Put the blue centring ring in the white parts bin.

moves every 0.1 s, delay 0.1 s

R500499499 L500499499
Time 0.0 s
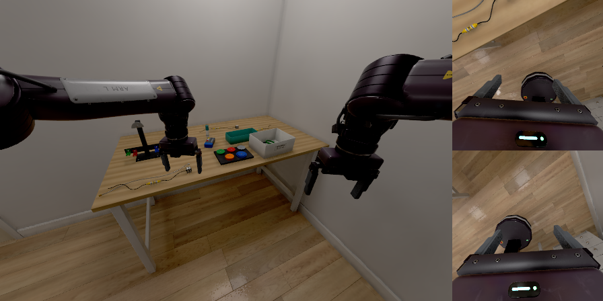C531 R569578321500600500599500489110e597501250 L460588359500600500599500489110e424510292

B501499500
B505497500
B511494500
B516491500
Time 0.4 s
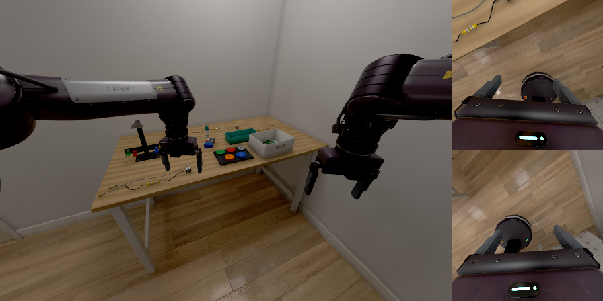C531 R569577322500600500599500489110e597501251 L460587360500600500599500489110e425510293

B521489500
B526486500
B531483500
B535481500
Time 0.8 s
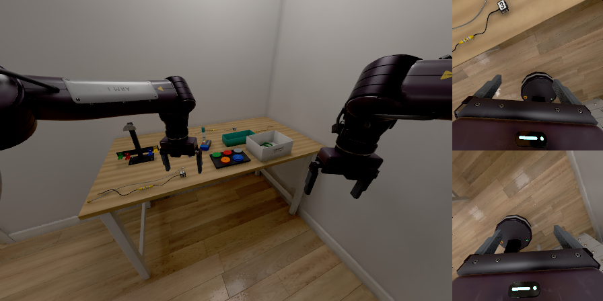C531 R569578322500600500599500489110e596501249 L460588360500600500599500489110e424510291

B538480499
R500500499 L500500499 B542478499
B545476500
B547474500
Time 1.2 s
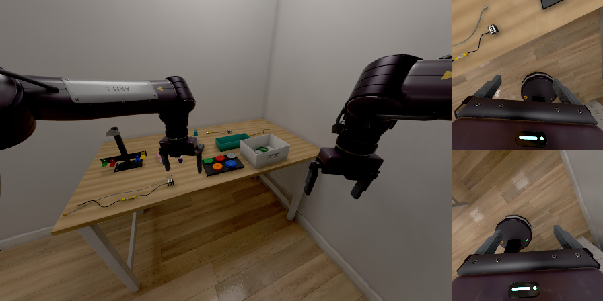C531 R569578321500600500599500489110e597501251 L460588360500600500599500489110e424510293

B549473500
B551473500
B552472499
B552472499
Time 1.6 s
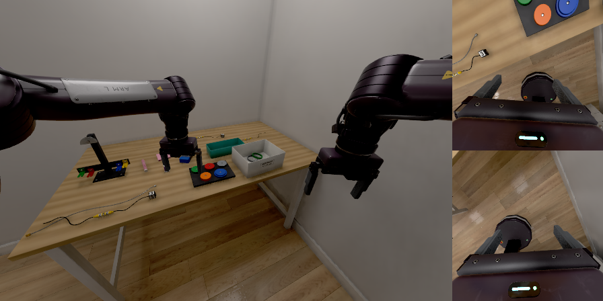C531 R569578321500600500599500489110e595501248 L460588360500600500599500489110e422510290

B551472500
B550473500
B550473499
B548474499
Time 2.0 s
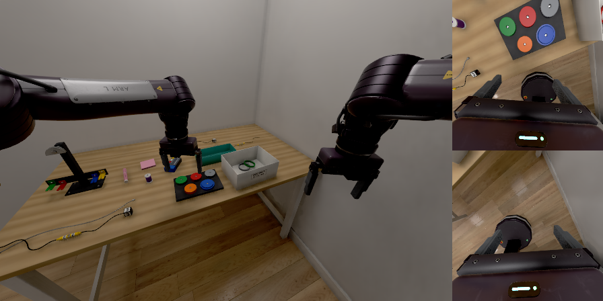C531 R569578321500600500599500489110e597501250 L460588359500600500599500489110e424510292

B545475500
B542477500
B539479500
B536481500
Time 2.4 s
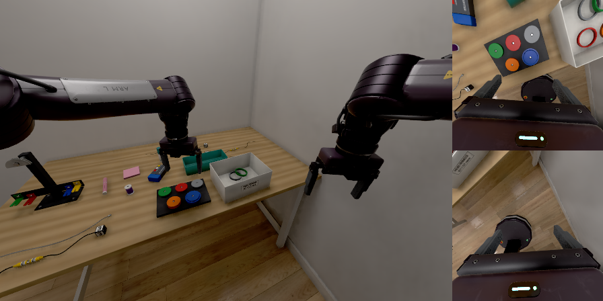C531 R569578321500600500599500489110e596501250 L460588359500600500599500489110e424510292

B532483500
B527485500
B522488500
B517491500
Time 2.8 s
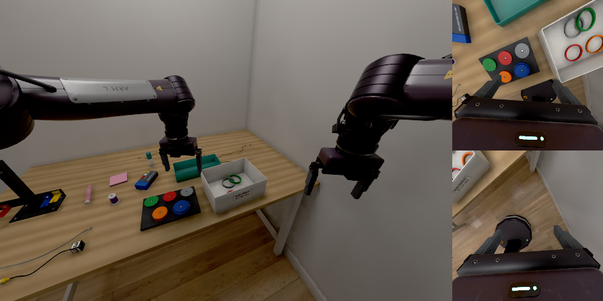C532 R569578321500600499599500489110e596501249 L460588359500600500599500489110e423510291

B512494500
B507496500
hold
hold
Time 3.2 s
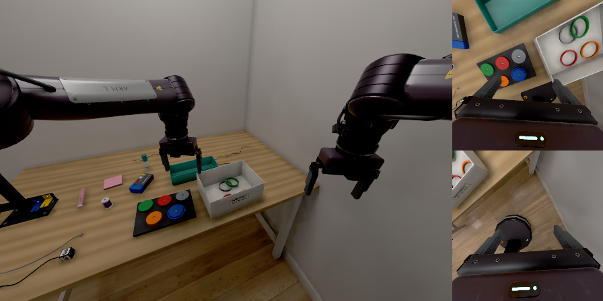C532 R569578321500600500599500489110e597501249 L460588359500600500599500489110e424510292

hold
hold
hold
hold
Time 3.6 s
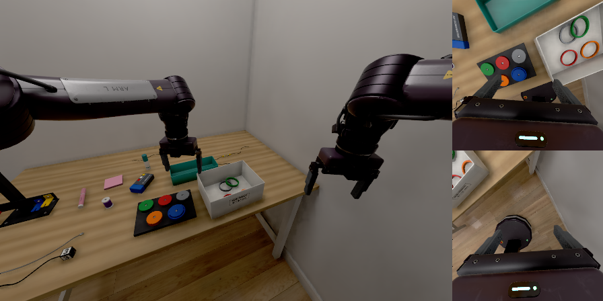C531 R569578321500600500599500489110e597501250 L460588359500600500599500489110e424510292

hold
hold
L495503493500501500488
L491509487500501500476
L487518481500501500500
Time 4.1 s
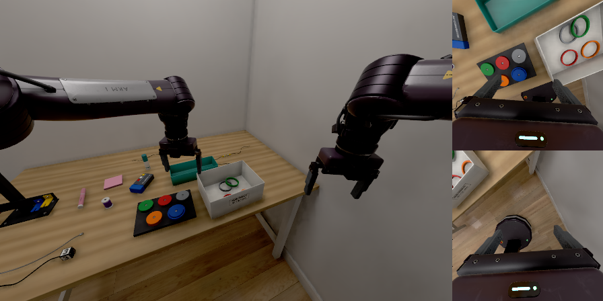C531 R569578321500600500599500489110e596501250 L459588358500600500599500488110e423510292

L484525478500502500470
L484534479500502500500
L486541482500502500500
L491542486500502500500
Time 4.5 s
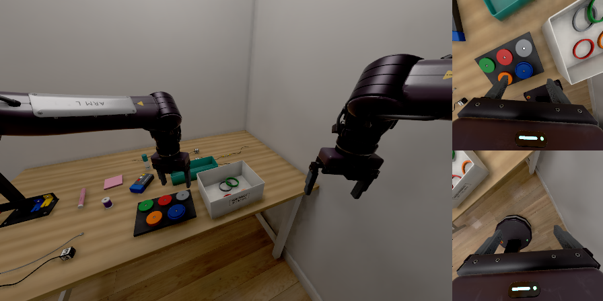C531 R569578321500600500599500489110e597501250 L453600350500600500599500486080e411514290

L495538491500502499500
L498529495500502500500e493519508
L499520498501502500500e496517508
L500510499e498510505
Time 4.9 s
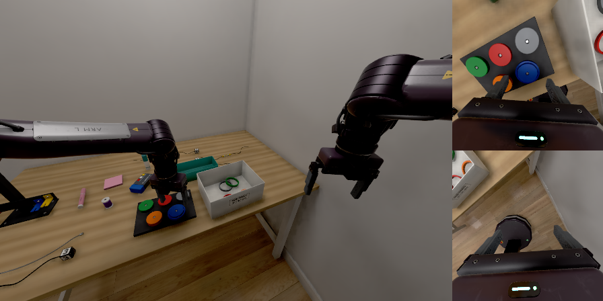C531 R569578321500600500599500489110e597501250 L451616346500600500598500483080e405523292

L500503498500500500500
hold
L500499499
hold
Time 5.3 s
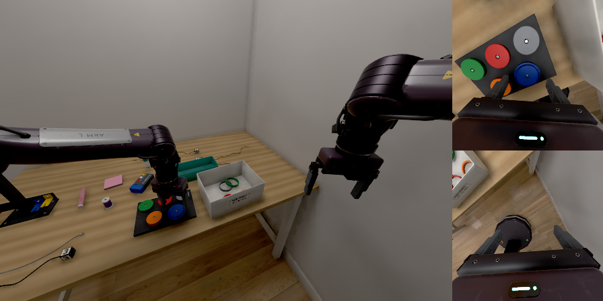C531 R569578321500600500599500489110e597501250 L451619346500600500598500482080e404525293

L499503499
L499508499
L500512498e500511506
L500514499e498515507
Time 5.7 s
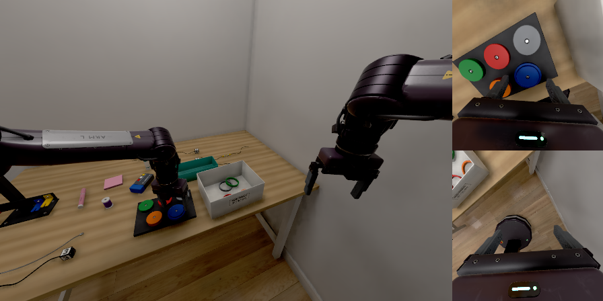C531 R569578321500600500599500489110e597501250 L450622346500600500598500482080e403528294

L499514499e499513506
L500512499
L500508499
L500505499
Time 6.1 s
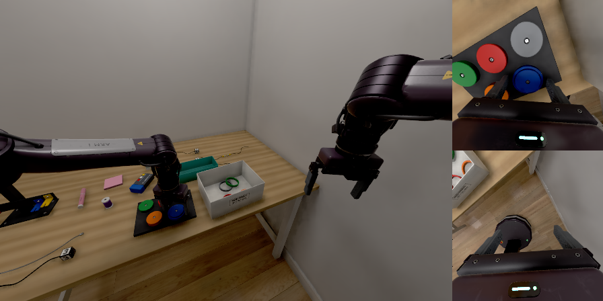C531 R569578321500600500599500489110e597501250 L450628346500600500598500482080e403531295

hold
hold
L500500499500500500475
hold
hold
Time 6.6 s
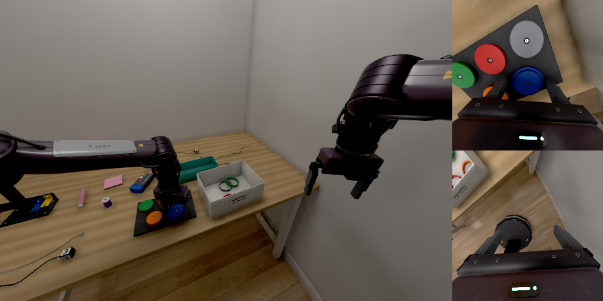C531 R569578321500600500599500489110e597501250 L450629346500600500598500482080e403532295

hold
hold
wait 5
L500498498
hold
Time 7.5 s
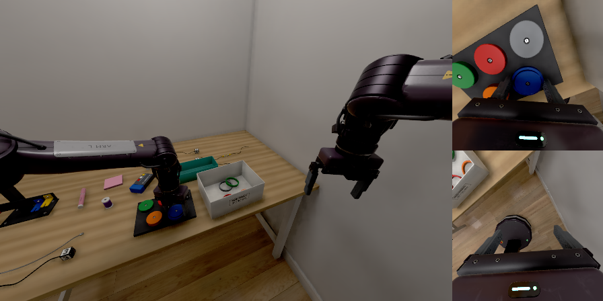C531 R569578321500600500599500489110e597501250 L450629346500600500598500482065e403532295

hold
hold
L500497499
L500493499
L500488499
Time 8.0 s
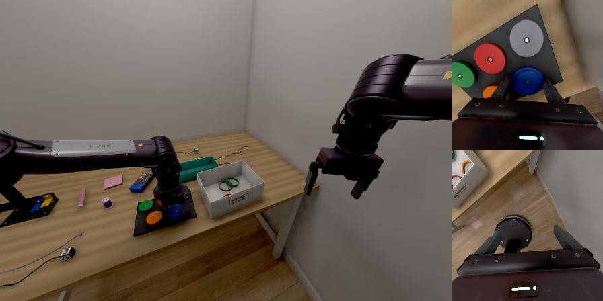C531 R569578321500600500599500489110e597501250 L450628346500600500598500482065e402532295

L500483499
L501477499
L502474499
L504473501e507487498
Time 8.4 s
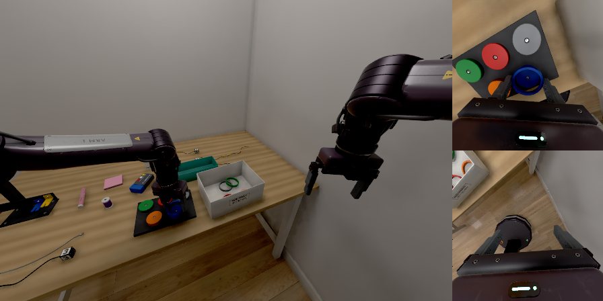C531 R569578321500600500599500489110e597501250 L451620346500600500598500482065e402528293

L507474503
L510478505
L510485504
L506492502
